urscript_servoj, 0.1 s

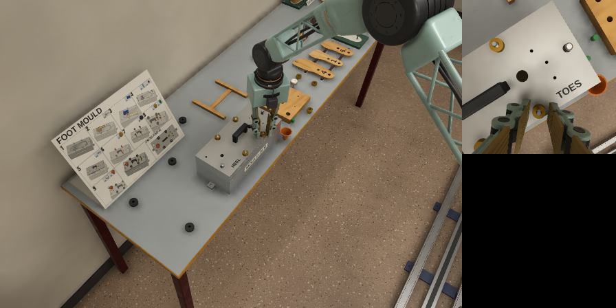R joints 18 54 84 0 41 22, 883 -279 136, 0 0 -100, -65 -76 0, 30. Torso joints 204. Base. Camera 428 548 1187, 36 -50 -79, -81 -59 1
servoj([0.3169, 0.9428, 1.4746, 0.0028, 0.7242, 0.3838])
rq_move(212)
set_torso([0.204])
set_base([0.000, 0.000, 0.0000])

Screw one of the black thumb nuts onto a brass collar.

servoj([0.3162, 0.9202, 1.4759, 0.0029, 0.7446, 0.3802])
set_base([0.000, 0.000, 0.0001])
